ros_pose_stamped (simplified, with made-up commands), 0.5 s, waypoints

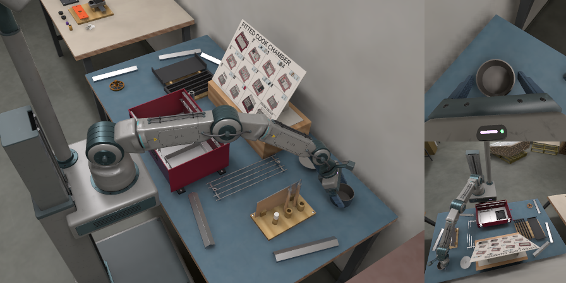R 798 -350 39, 40 -39 -83, -69 -72 0, 100. Base. Camera -10 -899 1252, 30 61 -74, 89 -45 0
pose: {position: {x: 0.7978, y: -0.3499, z: 0.0394}, orientation: {x: 0.887, y: -0.358, z: 0.272, w: 0.110}}
gripper: {position: 0.0999}
base: {forward: 0.0000, left: 0.0000, turn_left: 0.000}

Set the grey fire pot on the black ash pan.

pose: {position: {x: 0.7980, y: -0.3499, z: 0.0394}, orientation: {x: 0.887, y: -0.357, z: 0.271, w: 0.114}}
gripper: {position: 0.0385}
